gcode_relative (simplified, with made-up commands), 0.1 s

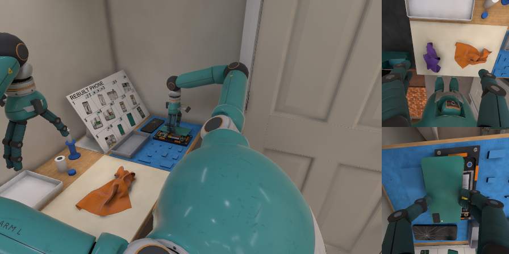R 384 -576 52, 0 -1 -100, 2 100 -1, 51, tips 0 -34 146, 12 34 146, -12 34 146. L 480 45 313, 0 0 -100, 0 -100 0, 126, tips 0 75 145, 12 -74 147, -12 -74 147. Base. Camera -37 379 664, 29 -81 -50, -94 -34 2

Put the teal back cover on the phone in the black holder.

T1 G91 G1 X0.2 Y7.5 Z-2.2 A-0.1 B0.0 C0.3 S35.9
